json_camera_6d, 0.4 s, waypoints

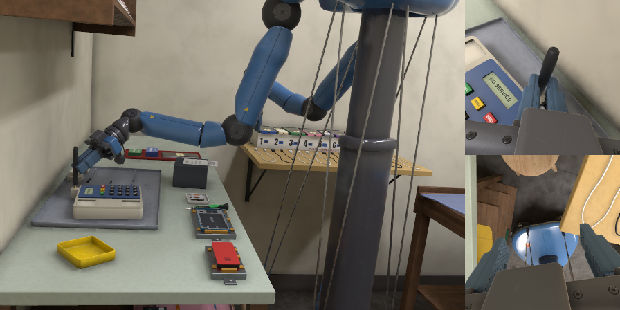R 63 -111 2027, -8 97 21, 82 -5 57, 94. L -430 34 1348, -56 63 -54, -78 -19 59, 12. Base. Camera 441, 8 -97 -21
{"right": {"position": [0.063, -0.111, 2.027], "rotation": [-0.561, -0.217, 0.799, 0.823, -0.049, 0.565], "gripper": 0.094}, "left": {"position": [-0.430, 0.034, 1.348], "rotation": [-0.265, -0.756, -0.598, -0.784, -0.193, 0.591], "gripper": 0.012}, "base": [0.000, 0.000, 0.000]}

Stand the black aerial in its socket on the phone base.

{"right": {"position": [0.063, -0.111, 2.027], "rotation": [-0.561, -0.218, 0.799, 0.823, -0.049, 0.565], "gripper": 0.094}, "left": {"position": [-0.431, 0.041, 1.349], "rotation": [-0.265, -0.756, -0.599, -0.784, -0.193, 0.590], "gripper": 0.008}, "base": [0.000, 0.000, 0.000]}
